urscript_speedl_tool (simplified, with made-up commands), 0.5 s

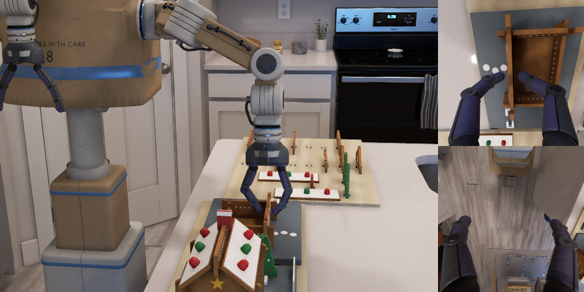R -440 314 1310, 0 100 0, 99 0 -13, 126, tips 0 -74 146, 0 74 147. L 94 518 1173, -1 99 -15, -99 1 13, 20, tips 0 19 146, 0 -18 146. Base. Camera 604, -1 30 95, 100 2 0

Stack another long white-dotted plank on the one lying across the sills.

right: speedl(in_tool([0.000, 0.000, 0.000, 0.00, 0.00, 0.00]), a=5)
right: rq_move(0)
right: set_thumb([0.000, 0.000, 0.000])
right: set_index([0.000, 0.000, 0.000])
left: speedl(in_tool([-0.023, -0.003, -0.054, 0.02, 0.01, -0.14]), a=5)
left: rq_move(211)
left: set_thumb([0.000, 0.000, 0.000])
left: set_index([0.000, 0.000, 0.000])
set_base([0.000, 0.000, 0.000])
